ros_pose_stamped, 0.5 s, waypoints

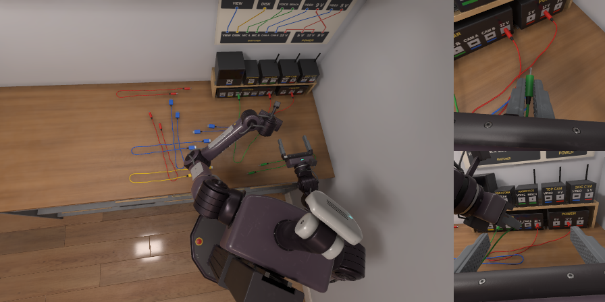R 490 0 189, 83 56 -9, 56 -83 0, 110. L 592 123 138, 70 -9 -71, -12 -99 1, 10. Base. Camera -37 233 1149, 34 2 -94, 39 -91 12
right_pose: {position: {x: 0.4899, y: 0.0003, z: 0.1893}, orientation: {x: -0.705, y: -0.216, z: -0.646, w: 0.197}}
right_gripper: {position: 0.1100}
left_pose: {position: {x: 0.5925, y: 0.1235, z: 0.1381}, orientation: {x: 0.922, y: -0.052, z: 0.382, w: 0.025}}
left_gripper: {position: 0.0102}
base: {forward: 0.0000, left: 0.0000, turn_left: 0.000}

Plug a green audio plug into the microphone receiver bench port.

right_pose: {position: {x: 0.4898, y: -0.0001, z: 0.1893}, orientation: {x: -0.705, y: -0.216, z: -0.646, w: 0.197}}
left_pose: {position: {x: 0.6883, y: 0.1382, z: 0.1706}, orientation: {x: 0.902, y: 0.204, z: 0.372, w: -0.083}}
left_gripper: {position: 0.0001}
base: {forward: 0.0002, left: 0.0000, turn_left: 0.000}
